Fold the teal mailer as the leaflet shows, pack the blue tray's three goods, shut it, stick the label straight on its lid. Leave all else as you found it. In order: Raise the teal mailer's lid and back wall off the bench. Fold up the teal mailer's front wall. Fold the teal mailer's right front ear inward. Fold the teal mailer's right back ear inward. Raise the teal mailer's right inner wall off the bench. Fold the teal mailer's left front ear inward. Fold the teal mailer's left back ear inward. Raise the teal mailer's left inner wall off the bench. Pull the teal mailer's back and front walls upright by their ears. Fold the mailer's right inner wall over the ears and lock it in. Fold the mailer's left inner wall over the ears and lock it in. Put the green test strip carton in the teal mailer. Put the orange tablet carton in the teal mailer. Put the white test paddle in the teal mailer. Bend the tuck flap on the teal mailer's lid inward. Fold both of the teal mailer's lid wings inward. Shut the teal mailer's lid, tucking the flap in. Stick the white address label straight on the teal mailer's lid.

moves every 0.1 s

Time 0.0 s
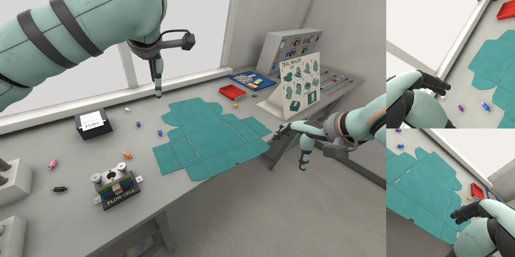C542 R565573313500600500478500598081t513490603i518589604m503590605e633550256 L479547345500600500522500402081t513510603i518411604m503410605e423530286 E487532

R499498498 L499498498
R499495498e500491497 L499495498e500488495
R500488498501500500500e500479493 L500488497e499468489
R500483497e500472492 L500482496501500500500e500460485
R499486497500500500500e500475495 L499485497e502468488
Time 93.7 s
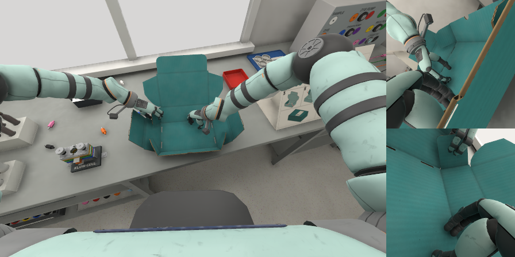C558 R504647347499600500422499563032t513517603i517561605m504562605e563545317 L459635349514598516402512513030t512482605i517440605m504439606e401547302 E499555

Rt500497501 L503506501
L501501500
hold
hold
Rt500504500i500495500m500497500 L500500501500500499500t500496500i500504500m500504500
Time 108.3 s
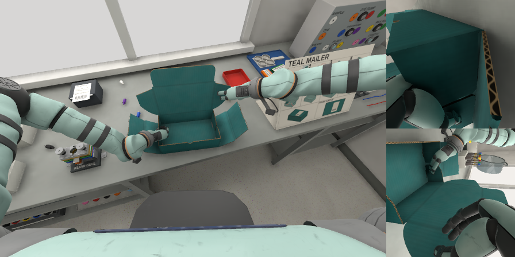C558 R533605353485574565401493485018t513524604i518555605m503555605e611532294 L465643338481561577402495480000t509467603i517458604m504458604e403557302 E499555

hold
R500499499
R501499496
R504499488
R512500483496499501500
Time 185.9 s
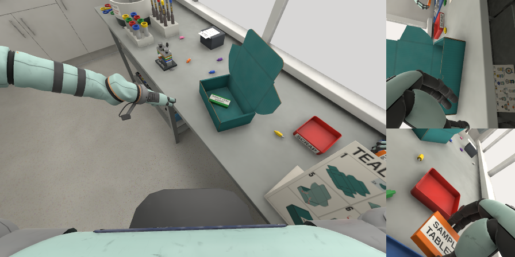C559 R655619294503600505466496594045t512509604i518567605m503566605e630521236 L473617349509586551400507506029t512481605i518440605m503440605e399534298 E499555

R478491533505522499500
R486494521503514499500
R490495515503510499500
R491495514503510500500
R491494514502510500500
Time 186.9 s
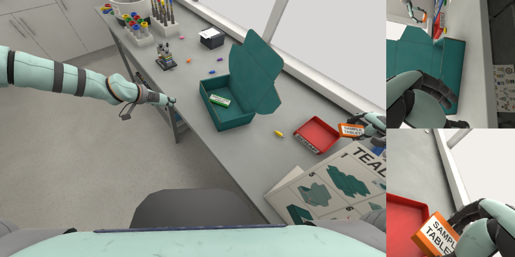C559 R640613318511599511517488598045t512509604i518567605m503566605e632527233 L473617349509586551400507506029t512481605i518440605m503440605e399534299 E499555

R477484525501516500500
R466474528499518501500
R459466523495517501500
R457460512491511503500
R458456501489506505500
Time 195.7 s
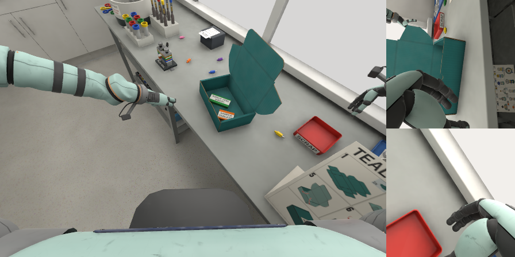C559 R644605330474593475563536569056t513505605i518573606m503573606e630528257 L473617348509586551400507506029t512481605i518440605m503440605e399534298 E499555

R554509472504501497500
R548508463502502492500
R544507458501503489500
R540506456499504487500
R539506455499505487500
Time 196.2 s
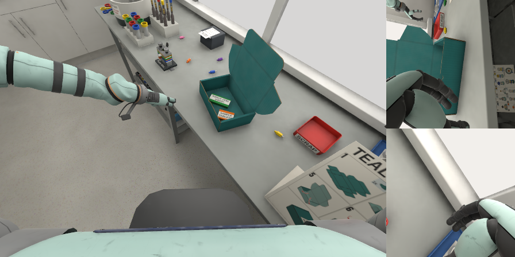C559 R669610314484596479569526568056t513505605i518573606m503573606e632528246 L473617348509586551400507506029t512481605i518440605m503440605e399534298 E499555

R539507455499505487500
R539507455499504487500
R539506455498504487500
R538506456498505487500
R538506455499505487500
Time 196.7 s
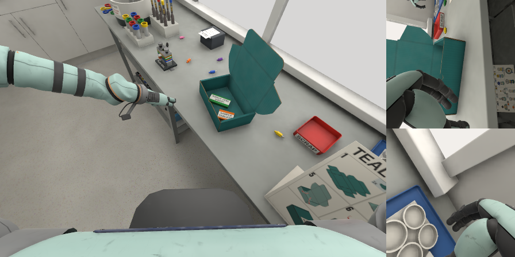C559 R694615287508597476580508560056t513505605i518573606m503573606e632527239 L473617349509586551400507506029t512481605i518440605m503440605e399534298 E499555

R536505459499504488500
R522502475499502492500
R506500491
hold
hold
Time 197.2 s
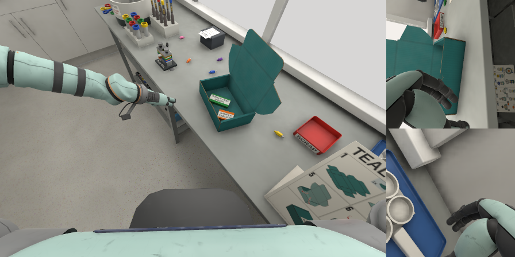C559 R704617276518595475582500557056t513505605i518573606m503573606e632528239 L473617349509586551400507506029t512481605i518440605m503440605e399534298 E499555

hold
hold
hold
R498498500
hold
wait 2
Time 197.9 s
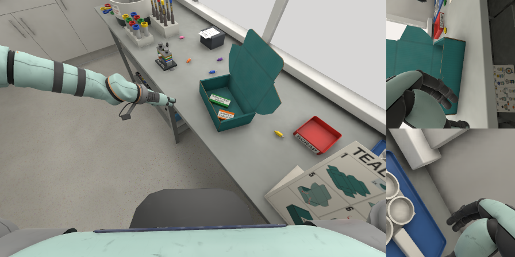C559 R704617276518595475582500557056t513505605i518573606m503573606e632528239 L473617349509586551400507506029t512481605i518440605m503440605e399534298 E499555

R499515499t500505500i500496500m500494500
R500532499t500511500i500490500m500489500
R500538499t500512500i500490500m500489500
R500536499500499500500t500505500i500494500m500494500
R499526499t500503500i500495500m500497500
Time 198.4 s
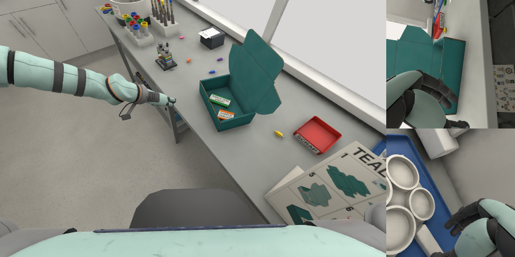C559 R704633276518595475582500558036t513515605i518564606m503563606e634537249 L473617349509586551400507506029t512481605i518440605m503440605e399534298 E499555

R498515499i500496499m500498499
R498506498t501513498i500489498m500494499
R499502498t500501500i500499500m500499500
Rt500501500
Rt500496501
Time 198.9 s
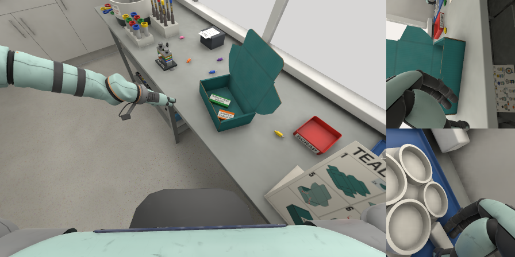C559 R704639276518595475582500558027t513519604i518559605m503560605e634542250 L473617349509586551400507506029t512481605i518440605m503440605e399534298 E499555

Rt500498500
hold
Rt500504500i500496500m500497500
Rt500505500i500494500m500495500
Rt500505500i500494500m500494500
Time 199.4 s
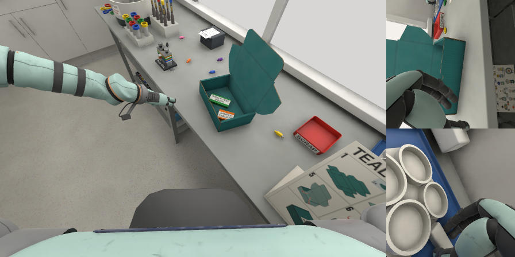C559 R704639276518595475581500558023t513521605i518557606m503557606e634542250 L473617349509586551400507506029t512481605i518440605m503440605e399534298 E499555

Rt500505500i500494500m500494500
Rt500504500i500494500m500494500
Rt500499500i500499500m500494500
Rt500507498i500495498m500498499
Rt501515496i499491497m500497498
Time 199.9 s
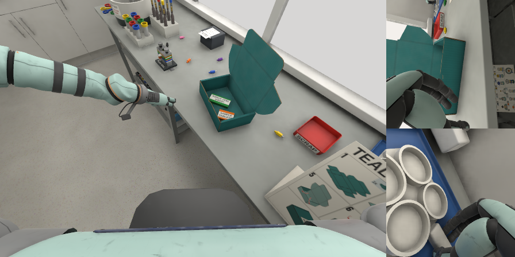C559 R704638276518595475581500558019t513521605i518553606m503552606e634542250 L473617349509586551400507506029t512481605i518440605m503440605e399534298 E499555

Rt502522493i499488495m501496497
Rt502520493
Rt502520493i499487495m501493497
hold
hold
R499492499
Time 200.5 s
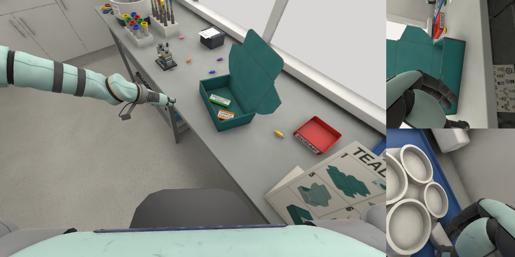C559 R704639276518595475581500558017t513524604i517553605m504553605e634542250 L473617349509586551400507506029t512481605i518440605m503440605e399534298 E499555

R499485499
R498476499
R499469498
R498463498
R495462502501502500500
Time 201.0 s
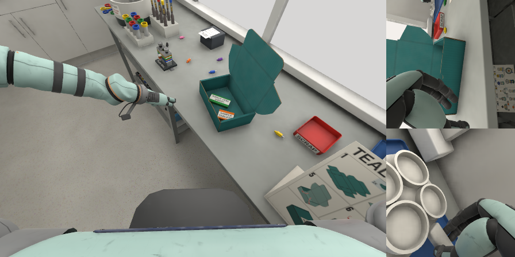C559 R704625276518595475581500558017t513524604i517553605m504553605e633532244 L473617349509586551400507506029t512481605i518440605m503440605e399534298 E499555

R484470519501509503500
R472479538500516505500
R466483547500519506500
R465484549501520506500
R465483548501520506500
